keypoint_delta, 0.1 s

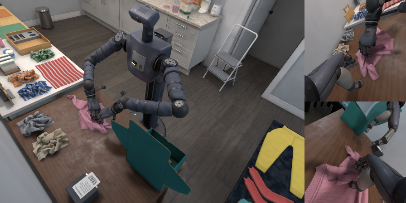R -286 1027 831, -5 98 -20, 55 -14 -82, 43, tips 16 18 124, 21 76 125, 4 76 125, -13 76 122, -28 77 109. L -182 931 731, 0 100 6, 100 0 -4, 52, tips 15 -13 124, 21 -81 126, 4 -80 125, -12 -80 122, -28 -83 109. Base. Camera 1057, 8 71 70, 99 -11 0

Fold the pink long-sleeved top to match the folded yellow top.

R500491499496501509501502501t500500500i500500500m500501500r500501500l500500500 L500500500496500500505500500t500500500i500500500m500500500r500500500l500500500
